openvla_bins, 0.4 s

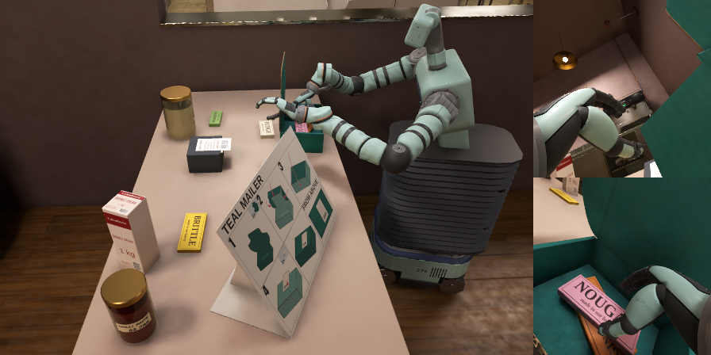R 147 -249 1637, 4 95 31, -99 8 -11, 60, tips 13 3 105, 18 75 106, 3 76 106. L -7 -232 1374, -83 20 51, 53 57 63, 54, tips 12 -6 105, 18 -72 105, 3 -73 106. Base. Camera 851, -1 -80 -59

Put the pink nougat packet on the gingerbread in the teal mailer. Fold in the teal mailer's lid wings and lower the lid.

136 68 154 128 123 159 177 128 130 128 128 127 128 129 126 128 128 128 128 128 128 128 171 128 128 128 128 128 128 128 128 128 128 128 128
